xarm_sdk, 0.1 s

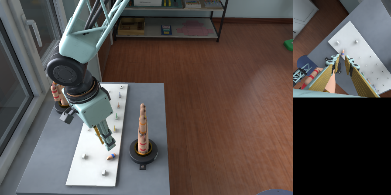R 884 -81 899, -14 -8 -99, 66 -75 -4, 25. Base. Camera 741 404 1544, 1 -74 -67, -100 -2 1
arm.set_servo_cartesian([883.9, -80.8, 899.2, -177.9, 9.0, 41.4])
arm.set_gripper_position(123)
base.move(0.0, 0.0, 0.0)

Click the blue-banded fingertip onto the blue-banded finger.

arm.set_servo_cartesian([885.4, -79.4, 868.4, -179.5, 9.7, 39.5])
